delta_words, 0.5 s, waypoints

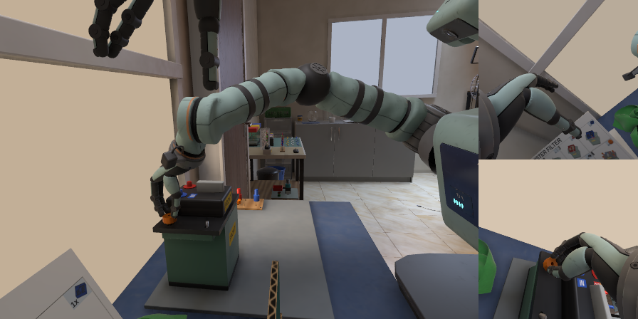R -146 217 533, 2 100 -1, -80 2 60, 15, tips 12 26 104, 20 54 106, 5 54 106. L -71 -31 274, -33 94 5, 93 34 -14, 81, tips 13 10 103, 18 -89 104, 3 -90 105. Base. Camera 413, -1 22 98, 100 4 0

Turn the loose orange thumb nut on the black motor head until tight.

R up 6 away 1 ccw 38 close 2t501500500i500499499m500496499 L left 1 away 1 tipaway 0 B500500500
